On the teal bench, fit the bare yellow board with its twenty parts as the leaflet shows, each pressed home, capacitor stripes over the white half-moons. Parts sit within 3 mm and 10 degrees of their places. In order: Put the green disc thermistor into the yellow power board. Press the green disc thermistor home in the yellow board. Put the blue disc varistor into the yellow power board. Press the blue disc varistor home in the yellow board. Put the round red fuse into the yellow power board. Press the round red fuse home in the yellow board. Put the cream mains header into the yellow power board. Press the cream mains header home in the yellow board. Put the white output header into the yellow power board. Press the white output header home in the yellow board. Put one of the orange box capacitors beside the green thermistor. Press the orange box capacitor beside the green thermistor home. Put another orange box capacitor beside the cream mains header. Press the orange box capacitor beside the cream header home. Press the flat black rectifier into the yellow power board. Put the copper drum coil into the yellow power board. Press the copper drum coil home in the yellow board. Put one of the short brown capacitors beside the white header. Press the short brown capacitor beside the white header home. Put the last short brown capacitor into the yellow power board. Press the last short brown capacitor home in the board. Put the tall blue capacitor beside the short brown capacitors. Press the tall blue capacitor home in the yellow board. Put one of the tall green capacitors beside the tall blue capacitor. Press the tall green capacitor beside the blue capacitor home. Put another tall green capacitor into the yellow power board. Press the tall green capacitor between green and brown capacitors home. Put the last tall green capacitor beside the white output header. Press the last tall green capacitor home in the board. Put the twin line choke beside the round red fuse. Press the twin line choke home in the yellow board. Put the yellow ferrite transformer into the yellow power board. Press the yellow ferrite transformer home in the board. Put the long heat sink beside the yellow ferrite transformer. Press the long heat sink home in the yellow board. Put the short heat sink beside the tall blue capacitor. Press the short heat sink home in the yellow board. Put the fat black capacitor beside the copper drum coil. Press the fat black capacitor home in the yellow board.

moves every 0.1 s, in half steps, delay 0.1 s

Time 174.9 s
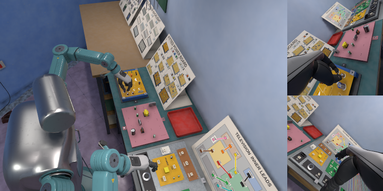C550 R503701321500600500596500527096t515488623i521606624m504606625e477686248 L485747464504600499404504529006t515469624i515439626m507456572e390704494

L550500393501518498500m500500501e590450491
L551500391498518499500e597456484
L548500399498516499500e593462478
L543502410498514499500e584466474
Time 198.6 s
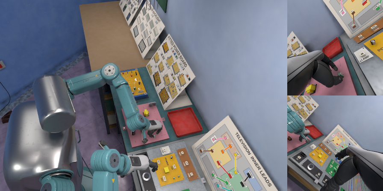C550 R503701321500600500596500527096t515488623i521606624m504606625e477686248 L526757393504600502415505448011t515471624i515435625m507456575e468691441

L500512500
hold
hold
Lt500498500i500503500
Lt500496500i500505500
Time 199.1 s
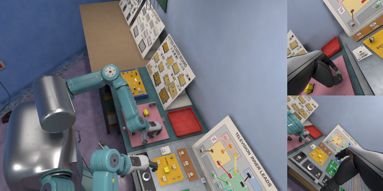C550 R503701321500600500596500527096t515488623i521606624m504606625e477686248 L526760393504600502415505448011t515471624i515435625m507456575e469693441

Lt500496500
Lt500496500i501505500
Lt500497500i501505500
Lt500497500i501505500
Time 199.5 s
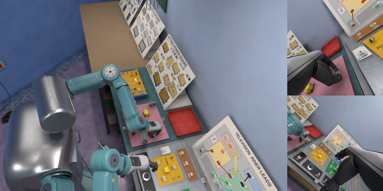C550 R503701321500600500596500527096t515488623i521606624m504606625e477686248 L526760393504600502415505448004t515467624i516441626m507456575e469693441

Lt500499500i500502499
Lt501494498i501507497m500500498
Lt501489496i502511495m500500497
Lt501487496i502512496m500500497
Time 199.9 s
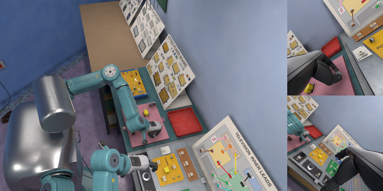C550 R503701321500600500596500527096t515488623i521606624m504606625e477686248 L526759393504600502415505448002t515467624i516443625m507456574e469693441

L500498500m500500497
L500492500m500500497
L502480501m500500497
L500466500m500500497e494474500
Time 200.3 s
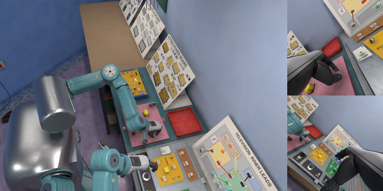C550 R503701321500600500596500527096t515488623i521606624m504606625e477686248 L526758393504600502415505448001t515466624i516443625m507456570e469693441

L500458500
L500470500m500500497
L500488500
Lm500500497
